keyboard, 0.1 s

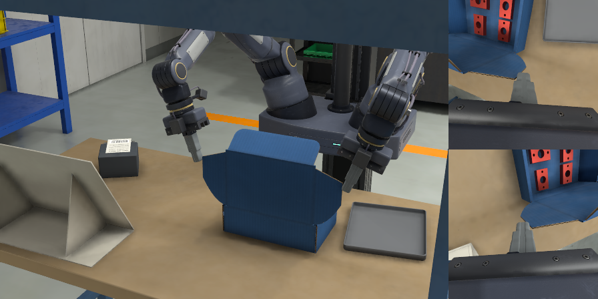R -79 656 1491, 29 94 -19, 79 -35 -51, 0. L 277 657 1313, -31 94 12, 88 34 -33, 0. Base. Camera 860, -1 39 92, 100 1 0

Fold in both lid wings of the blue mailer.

R> d5 w6 L> d1 w7
